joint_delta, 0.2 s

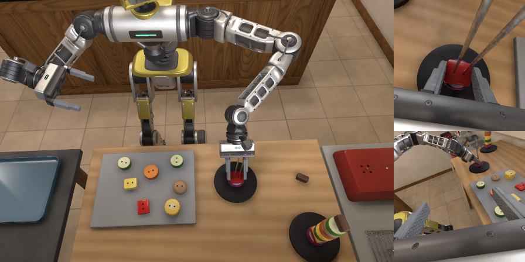R joints 26 47 9 122 -62 85 -29, 355 -175 1124, 12 93 -34, 99 -14 -4, 110. L joints 91 66 -108 108 -138 47 67, 551 317 916, 70 3 -71, 4 -100 0, 44. Torso joints 397. Camera 881 213 1732, -53 -3 -85, -2 100 -3

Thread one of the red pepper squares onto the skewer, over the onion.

R500500501501501500501500 L502501501500508501495519
